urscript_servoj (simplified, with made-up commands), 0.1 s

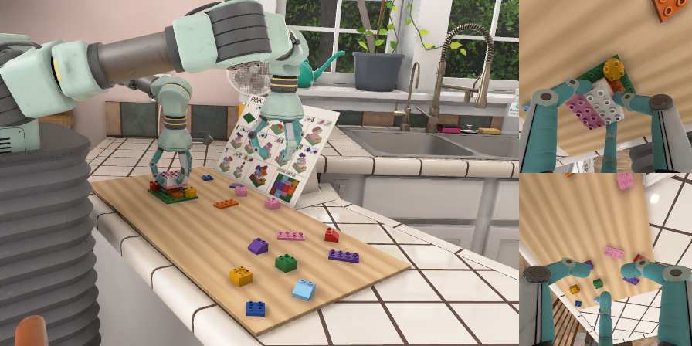R joints 113 44 -114 83 -105 101 -121, 550 -318 194, 0 0 -100, 57 -82 0, 47, tips 0 -32 133, 27 16 132, -27 16 132. L joints 91 15 -102 93 -120 96 -45, 493 31 62, 2 5 -100, -8 -100 -5, 48, tips 0 21 141, 36 -9 143, -37 -9 143. Torso joints 351. Base. Camera -137 -999 442, 65 70 -28, 74 -67 5
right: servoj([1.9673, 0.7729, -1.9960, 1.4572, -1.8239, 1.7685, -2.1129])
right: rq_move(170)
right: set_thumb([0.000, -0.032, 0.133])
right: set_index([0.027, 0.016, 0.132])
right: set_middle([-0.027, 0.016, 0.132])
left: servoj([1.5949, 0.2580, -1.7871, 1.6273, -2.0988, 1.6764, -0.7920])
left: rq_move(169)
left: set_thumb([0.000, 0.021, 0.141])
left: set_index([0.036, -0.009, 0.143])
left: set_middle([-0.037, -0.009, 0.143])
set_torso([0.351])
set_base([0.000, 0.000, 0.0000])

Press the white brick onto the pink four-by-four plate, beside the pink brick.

right: servoj([1.9665, 0.7700, -1.9964, 1.4508, -1.8227, 1.7696, -2.1169])
right: set_index([0.028, 0.015, 0.133])
right: set_middle([-0.028, 0.015, 0.133])
left: servoj([1.5678, 0.2593, -1.7959, 1.6186, -2.1102, 1.6556, -0.7875])
left: rq_move(196)
left: set_thumb([0.000, 0.018, 0.140])
left: set_index([0.006, -0.004, 0.134])
left: set_middle([-0.007, -0.003, 0.134])
set_base([0.000, 0.000, 0.0002])
